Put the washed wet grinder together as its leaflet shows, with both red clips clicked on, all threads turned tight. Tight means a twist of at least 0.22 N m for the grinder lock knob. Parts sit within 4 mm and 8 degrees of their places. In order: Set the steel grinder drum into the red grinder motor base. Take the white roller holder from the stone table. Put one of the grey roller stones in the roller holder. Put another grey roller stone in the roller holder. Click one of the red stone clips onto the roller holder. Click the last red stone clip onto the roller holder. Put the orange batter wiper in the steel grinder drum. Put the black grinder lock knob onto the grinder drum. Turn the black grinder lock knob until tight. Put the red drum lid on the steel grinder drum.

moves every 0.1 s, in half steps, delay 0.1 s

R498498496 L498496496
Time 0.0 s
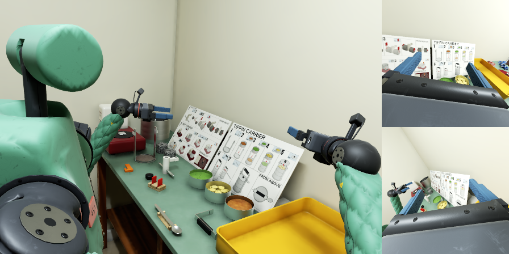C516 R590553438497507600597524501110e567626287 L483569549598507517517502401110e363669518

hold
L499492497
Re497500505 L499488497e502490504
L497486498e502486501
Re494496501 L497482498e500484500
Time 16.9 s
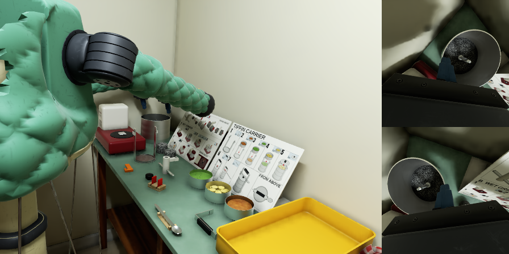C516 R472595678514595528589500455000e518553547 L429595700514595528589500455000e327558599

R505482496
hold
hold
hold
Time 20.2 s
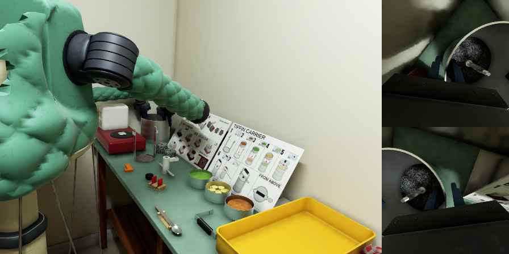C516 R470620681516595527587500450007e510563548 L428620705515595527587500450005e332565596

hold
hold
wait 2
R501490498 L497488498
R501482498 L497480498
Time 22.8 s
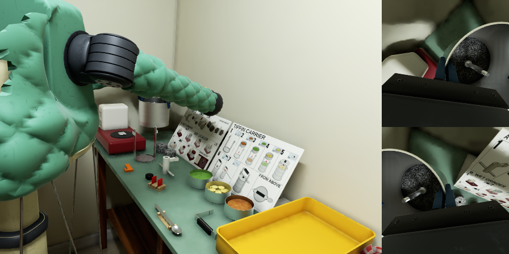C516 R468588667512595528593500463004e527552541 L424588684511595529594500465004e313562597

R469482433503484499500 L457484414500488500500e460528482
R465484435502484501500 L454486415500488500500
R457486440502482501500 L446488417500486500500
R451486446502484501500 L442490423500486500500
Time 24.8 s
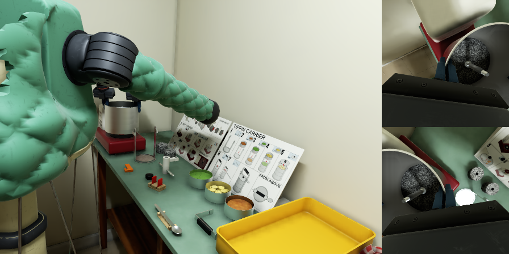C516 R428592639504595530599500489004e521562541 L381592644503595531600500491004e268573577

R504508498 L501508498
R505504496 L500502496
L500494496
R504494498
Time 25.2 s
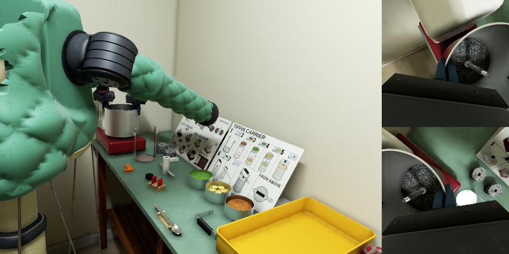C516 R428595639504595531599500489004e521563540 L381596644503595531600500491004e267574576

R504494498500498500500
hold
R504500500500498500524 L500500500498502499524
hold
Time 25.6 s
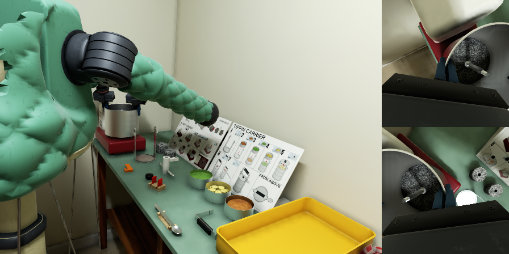C516 R428595639504595531599500489004e521563540 L381596644503595532600500490004e267574576

hold
R501498498
R501492498 L504490498
R502462497 L502460497
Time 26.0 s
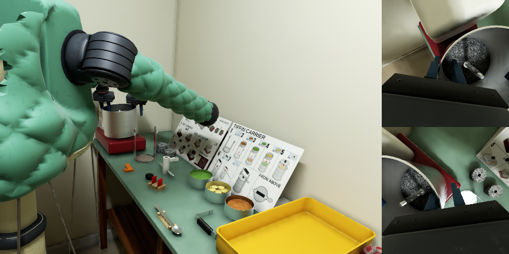C516 R428596639503595531599500490028e521563540 L380596645504595531599499490028e267574576

R506432494500500500540 L505432496500498500518
R522418483502504501540 L523422493502486501500e540476534
R545432469502508501540 L547432489502470501500e555458551
R573464456503510499536 L574452488502458501500e573440565
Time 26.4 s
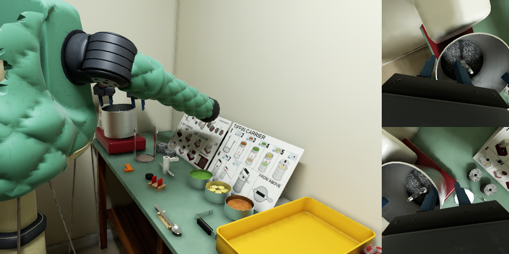C516 R431584638504595531599500488065e525558539 L384584644502595532600499497046e273567583

R589488445503510499500 L593470488503450502500e589434568
R598502439503512499500 L588490487503452502500e588438560
R595504439502512501500 L563502490502460501500e566452542
R592502440503512499500 L530504493503476499500e538474522
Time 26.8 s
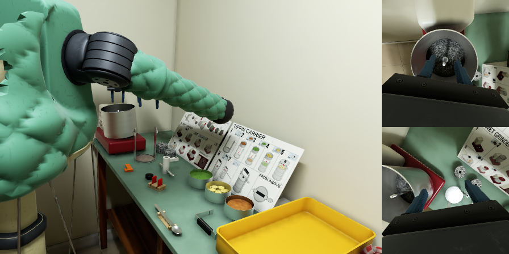C516 R451582626507594533598500480090e541558524 L401580642489594532595500531046e289554595

R590502439503512499500
R589504438501512498500
R589504440501512498500
R593506443501512498500
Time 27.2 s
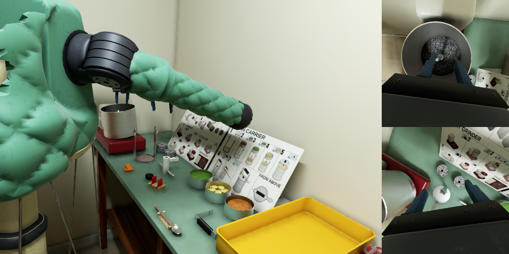C516 R471583613510593534596500471090e555556505 L404580641487594532593500538046e290553595

R596506442503512499500
R594506441503512499500
R595506439502512497500
R593506438502512497500e540472410
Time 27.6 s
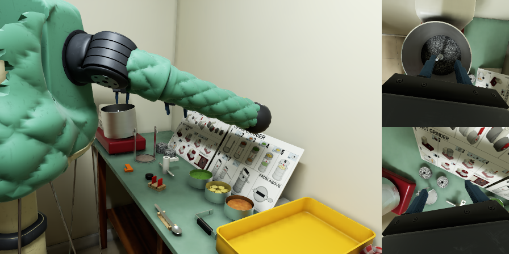C516 R492585601514593535593500462090e566552483 L404580642487594532593500538046e290553595

R592504440503512499500e537468407
R592504440503512499500e533466407
R592504440502512497500e527464413
R592506440502512497500e524458413
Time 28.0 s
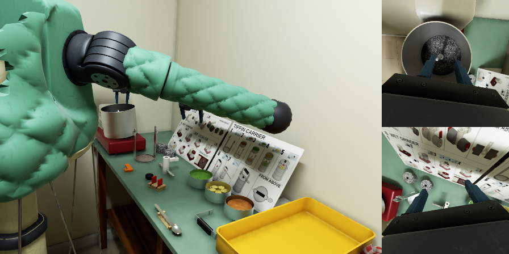C516 R513587588518592536589500454090e574543461 L404580641487594532593500538046e290553595

R592504440503512499500e519456413
R586504443503510499500
R579502450501510498500
R542500470501506498500
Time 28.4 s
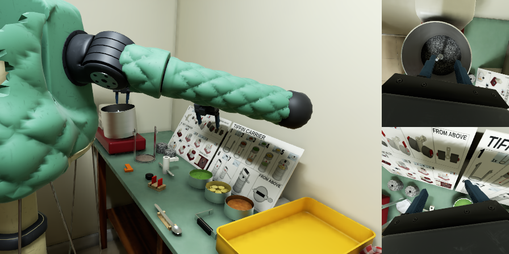C516 R533588576522591536585500447090e578532441 L404580641487594532593500538046e290553595

hold
R498498499
hold
hold
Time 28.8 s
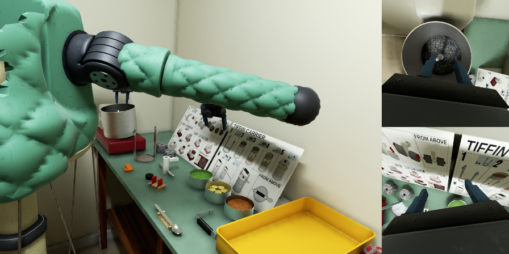C516 R537589573523591536584500446090e578531440 L404580642487594532593500538046e290553595

hold
R496494495 L496494495
R493494496 L494494494
hold
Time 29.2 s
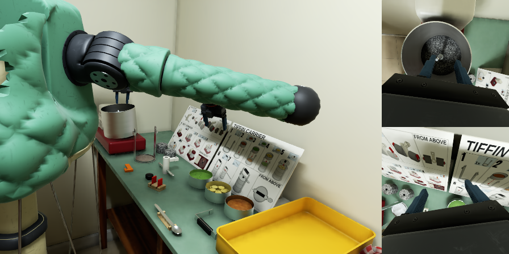C516 R537588573523591536584500445090e578531439 L404580641487594532593500538046e290553595

hold
hold
hold
L481518493503500492500e474486496
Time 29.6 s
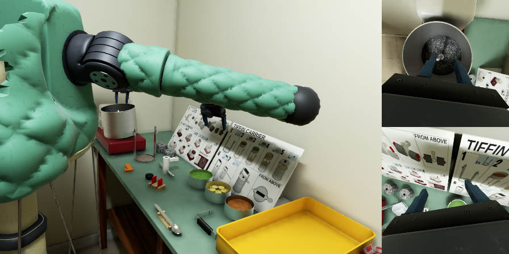C516 R536588573523591535584500446090e578531440 L404580641487594532593500538046e290553595

L468540487506500487500e446492485
R495494497 L469556490507500485500e450514478
L487564494506500487500e479534480
L502566501e501536487
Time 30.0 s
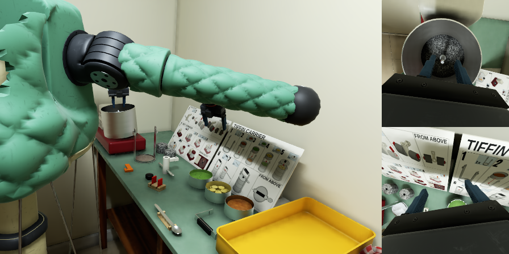C516 R536588573523591536584500446090e578531439 L399589640495593536592491538046e279554591

L508564503e514532492
L506554502e515526495
L503540499e511518497
L498520499
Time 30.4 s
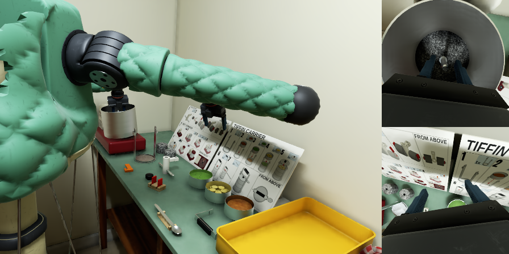C516 R537589573523591535584500445090e578531439 L401603640496593536592489538046e280560589

hold
hold
L497498498500500500460
L498498499500500500460
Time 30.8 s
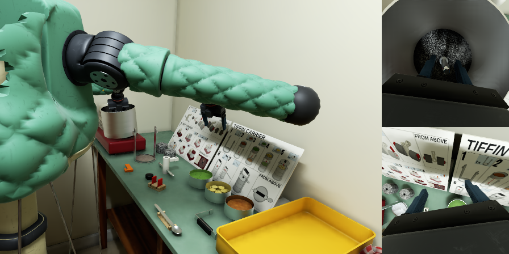C516 R536588573523591536584500446090e578531439 L400604640496593536592489537046e280560589

L498498499500500500460
L498496499501500498474
hold
L498496499500500500500
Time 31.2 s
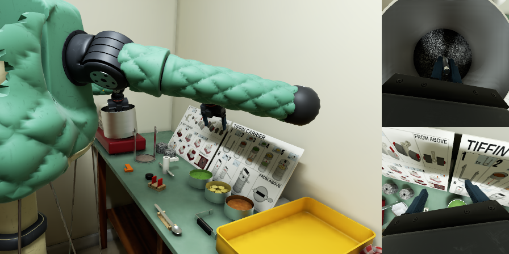C516 R536588573523591535584500446090e578531439 L400604640497593537592488537015e279560589

hold
hold
L503494499498500503500
L506492502496500507500
L508490503495500508500
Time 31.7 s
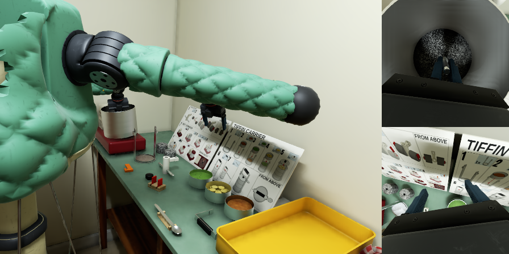C516 R536588573523591535584500445090e578531439 L401604641495593535592491538015e282559590

L508488503496500507500
L506486502496500507500
L506486502497504505500
L508486503499528502500
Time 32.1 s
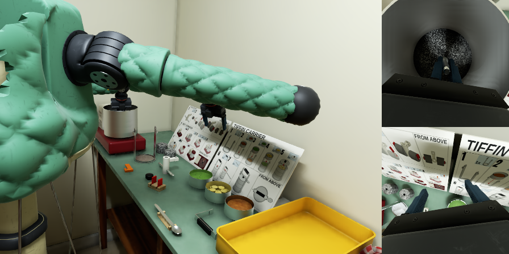C516 R537588573523591535584500446090e578531439 L403604641488594531593499538015e287558593

L511486502501552498500
L507486500500562500500
L504486498502564501500
L504486498503564499500
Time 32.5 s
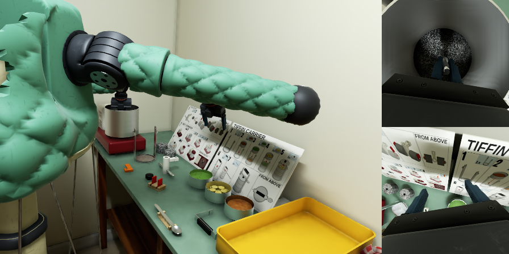C516 R536588573523591535584500446090e578531439 L404604642498594533600500508015e283555592

L502488497501564498500
L502484494500564500500
L500480496501564498500
L500480496503564499500e483476501
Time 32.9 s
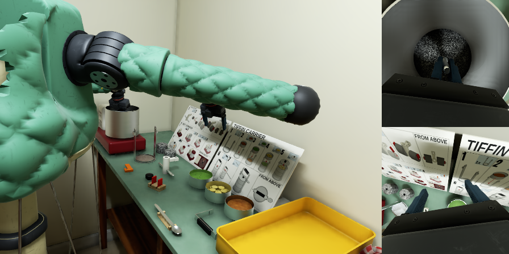C516 R537588573523591535584500445090e578531439 L406605642515594529589500455014e274551590

L502480494501564498500
L500482496499566497500
L500484496499564497500
L499486494501562498500
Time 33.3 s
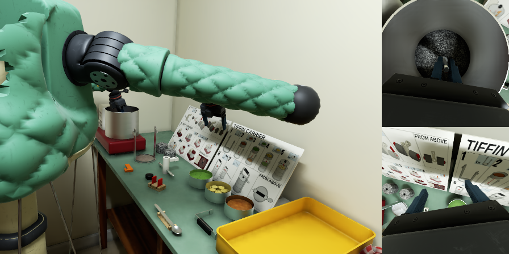C516 R536588573523591536584500446090e578531439 L406603641528594519558500418014e271548590

L499488494501564498500
L499490494500564500500
L497490493500558500500
L496492495498538499500
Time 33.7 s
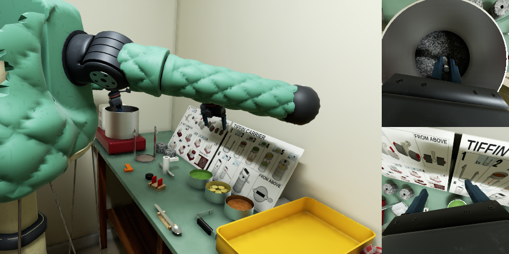C516 R536588573523591535584500446090e578531439 L407603641534594505515500401015e271546590

hold
hold
hold
L496494500500500500531
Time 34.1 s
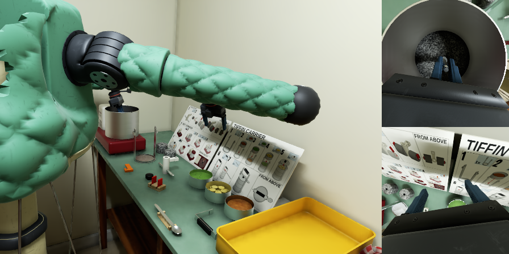C516 R537588573523591535584500446090e578531439 L407603640534594501504500400015e271546590

hold
hold
L497494498
hold
hold
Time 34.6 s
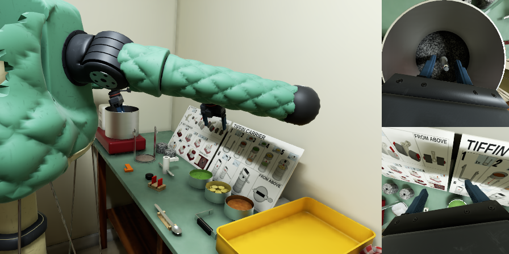C516 R536588573523591536584500446090e578531439 L407602640534594501504500400046e271546590

L497478498
R500498500 L497440498
L496408500500500500518e506460513
L497396498
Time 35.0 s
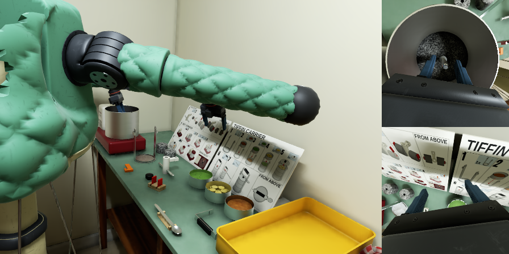C516 R537589573523591535584500446090e578531439 L407594640534594501504500400046e270541591

L507404488499496502500
L524418470498492506500
L544446452499488509500
L561478437499486509500
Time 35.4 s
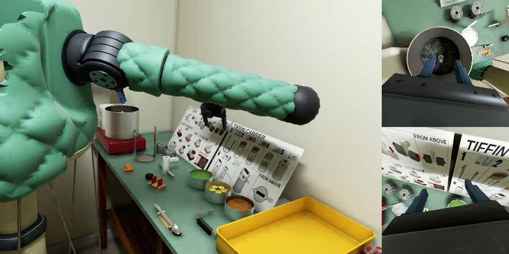C516 R537589573523591535584500445090e578531439 L410575636531595502508500400058e275533595

L571504424499488509500
L572512420499488509500
L572516420498488506500e579508524
L572518420498488506500
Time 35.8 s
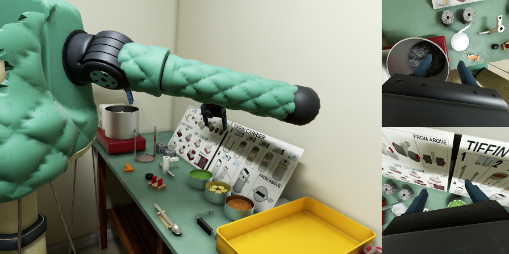C516 R537589573523591535584500446090e578531440 L426577621525597504518500402064e289534600

L569518420497488508500
L570520419497488508500
L571522422497488508500
L572522420497488508500
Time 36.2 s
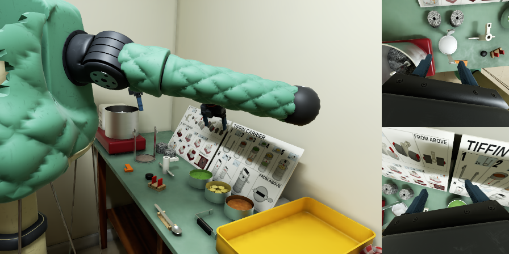C516 R537589573523591535584500446090e578531440 L442582604519598505527499404064e308537604

L571522422497488508500
L571524422497488508500
L571526422497488508500
L568530422497488508500
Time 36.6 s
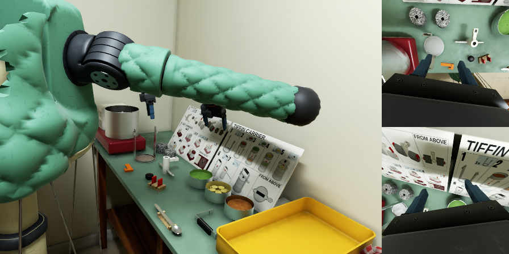C516 R537589573523591535584500445090e578531440 L458587587512599504536499407064e330540604

L567534424496488507500
L567538424496488507500
L559550433498488506500
L548566443498486506500
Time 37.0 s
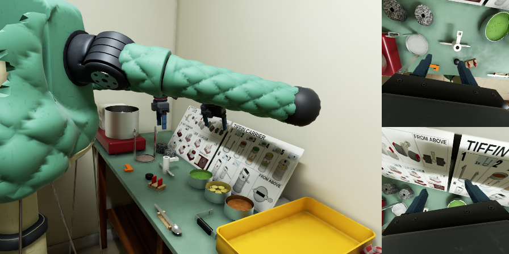C516 R537589573523591535584500446090e578531440 L474596571506600502544499410064e350547601

R496496500 L530580460496488507500
L512588481496490507500
L499568494498492503500
L497530498
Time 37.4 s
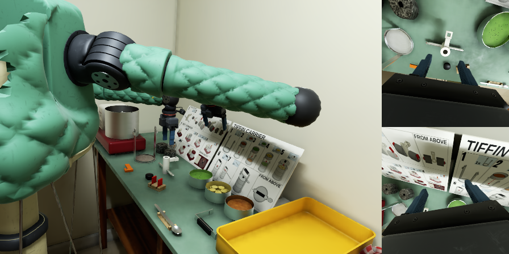C516 R537589573523591535584500446090e578532440 L480614564500600500552500415064e357556596

hold
hold
hold
L494530494
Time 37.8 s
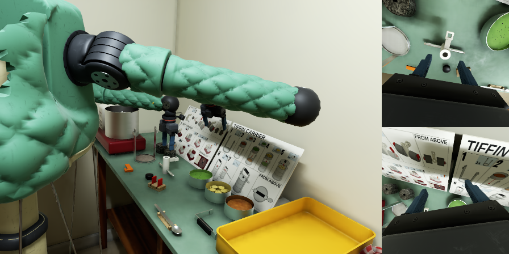C516 R537589573523591536584500446090e578531440 L480616564500600500553500415064e357557596

L489564491
L490572494
L497562498
L498548499
